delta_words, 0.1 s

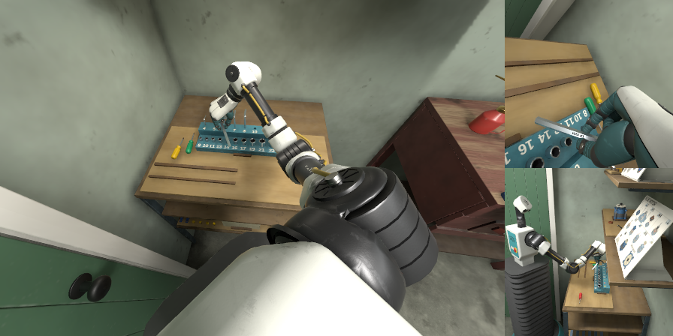R -118 512 548, -9 98 16, -89 -1 -46, 0, tips 15 35 124, 16 56 125, 6 45 63, -10 43 56, -22 41 51. Base. Head -43 55. Camera 658, 0 82 57, 100 0 0

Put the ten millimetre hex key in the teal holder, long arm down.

R right 30 up 9 away 22 tipaway 6 ccw 6 tipleft 4 close 1t501507498i501493497m500500500r500500500l500500500 B500500500 E500499
